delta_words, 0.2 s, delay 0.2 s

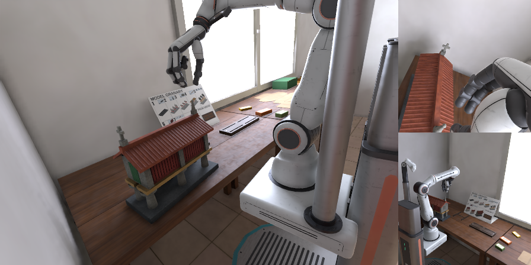R -49 86 726, -4 100 -6, -90 -6 -44, 30, tips 21 41 176, 34 92 178, 9 92 178, -14 57 94, -30 55 85. Base. Camera 1255, -5 38 92, 99 13 0

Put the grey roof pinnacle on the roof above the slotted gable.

done
